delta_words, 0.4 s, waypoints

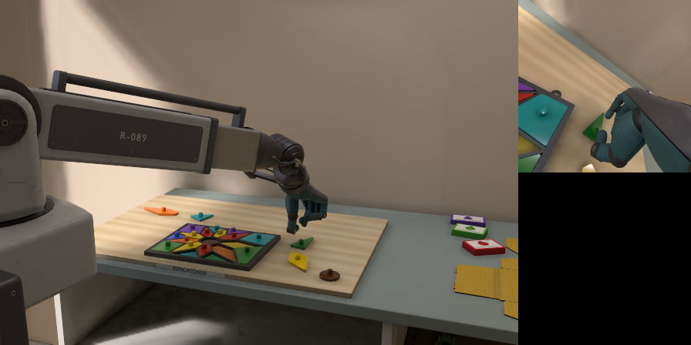R 92 439 1214, 0 100 1, 54 -1 84, 9, tips 17 28 104, 18 67 105, 7 36 87, -8 31 78, -18 32 70. Base. Camera 489, 0 24 97, 100 0 0

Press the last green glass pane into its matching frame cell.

R right 3 down 15 tipnear 1 cw 1 open 1t500500500i500500500m500500500r500500499l500500500 B500500500
